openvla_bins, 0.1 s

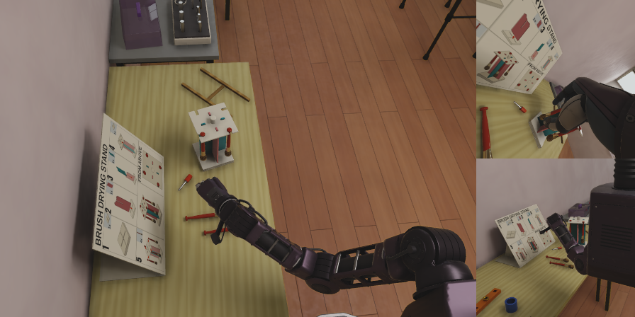R -88 96 1184, -11 2 99, -70 -72 -6, 16, tips 13 19 104, 13 59 105, 5 37 62, -8 34 55, -18 32 50. Base. Camera 1240, 5 -53 -84

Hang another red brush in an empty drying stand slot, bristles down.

128 129 133 117 133 138 52 128 128 128 128 128 128 128 128 128 128 128 128 128 128 128 128 128 128
